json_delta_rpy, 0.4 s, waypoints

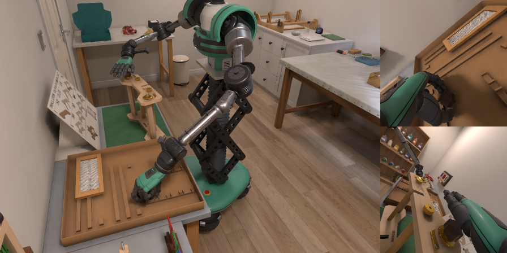R 471 -7 226, 15 44 -89, 31 83 46, 30, tips 55 104 74, 27 144 97, 4 154 101, -17 145 98, -40 124 85. L 495 567 20, -1 0 -100, -100 -6 1, 45, tips 15 -17 124, 23 -77 125, 7 -77 125, -10 -40 66, -21 -39 60. Base. Camera 565 1252 750, -27 -80 -54, -95 32 0

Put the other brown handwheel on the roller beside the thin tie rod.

{"right": {"position": {"x": 0.2, "y": 0.0, "z": -0.2}, "thumb": {"thumb_x": 0.0, "thumb_y": -0.1, "thumb_z": 0.1}, "index": {"index_x": 0.0, "index_y": 0.1, "index_z": -0.1}, "ring": {"ring_x": 0.1, "ring_y": 0.0, "ring_z": 0.0}, "little": {"little_x": -0.3, "little_y": 1.3, "little_z": -1.0}}, "left": {"position": {"x": 0.4, "y": -1.3, "z": 1.0}, "rotation": {"roll": 0.0, "pitch": 0.0, "yaw": -0.5}, "grip": 0.43, "thumb": {"thumb_x": 0.0, "thumb_y": -3.0, "thumb_z": 0.0}, "index": {"index_x": 0.0, "index_y": 2.0, "index_z": 0.0}, "middle": {"middle_x": 0.0, "middle_y": 3.0, "middle_z": 0.0}, "ring": {"ring_x": -0.1, "ring_y": -0.1, "ring_z": -0.4}, "little": {"little_x": 0.2, "little_y": 0.0, "little_z": 0.1}}}
